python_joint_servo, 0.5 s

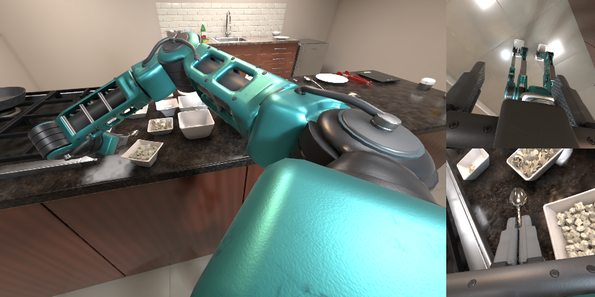R joints 99 26 -120 85 -127 93 144, 588 -283 73, 41 -70 -58, -91 -30 -28, 6. L joints 124 44 -89 106 -59 105 -113, 370 170 288, 0 0 -100, 0 -100 0, 94. Torso joints 221. Camera 84 -73 396, 40 -66 -63, -85 -52 0
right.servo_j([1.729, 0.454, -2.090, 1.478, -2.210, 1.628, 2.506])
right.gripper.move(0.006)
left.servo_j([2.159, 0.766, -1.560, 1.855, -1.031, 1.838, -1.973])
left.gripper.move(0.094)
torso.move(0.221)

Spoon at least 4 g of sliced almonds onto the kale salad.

right.servo_j([1.829, 0.922, -2.019, 1.775, -2.329, 1.210, 2.679])
right.gripper.move(0.000)
left.servo_j([2.162, 0.763, -1.559, 1.851, -1.029, 1.841, -1.973])
torso.move(0.219)
